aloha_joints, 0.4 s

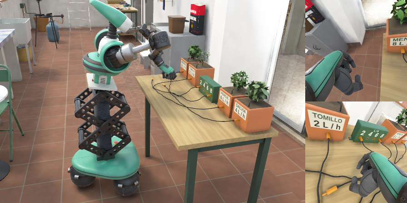R joints 128 26 -123 124 -114 79 -36, 466 -61 72, 12 16 -98, 78 -63 -1, 12, tips 18 28 106, 17 67 107, 6 43 74, -10 40 66, -21 39 60. L joints 99 87 -74 129 66 -83 81, 477 327 192, 11 -17 -98, -82 -57 1, 12, tips 18 -28 107, 17 -66 108, 7 -43 75, -10 -40 66, -21 -39 59. Torso joints 193. Base. Camera -160 -1827 758, 25 87 -42, 96 -27 1
[1.728, 1.517, -1.288, 2.258, 1.146, -1.449, 1.414, 0.12, 0.018, -0.028, 0.107, 0.017, -0.066, 0.108, 0.007, -0.043, 0.075, -0.010, -0.040, 0.066, -0.021, -0.039, 0.059, 2.238, 0.447, -2.146, 2.164, -1.997, 1.384, -0.635, 0.13, 0.018, 0.028, 0.106, 0.017, 0.067, 0.107, 0.006, 0.043, 0.074, -0.010, 0.040, 0.066, -0.021, 0.039, 0.060, 0.193, 0.000, 0.000, 0.000]

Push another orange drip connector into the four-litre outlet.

[1.727, 1.517, -1.289, 2.258, 1.145, -1.448, 1.414, 0.13, 0.018, -0.027, 0.106, 0.017, -0.067, 0.108, 0.007, -0.043, 0.074, -0.010, -0.040, 0.066, -0.022, -0.039, 0.059, 2.244, 0.516, -2.198, 2.231, -2.156, 1.193, -0.830, 0.13, 0.018, 0.028, 0.106, 0.017, 0.067, 0.107, 0.006, 0.043, 0.074, -0.010, 0.041, 0.066, -0.021, 0.039, 0.059, 0.193, 0.000, 0.000, 0.000]
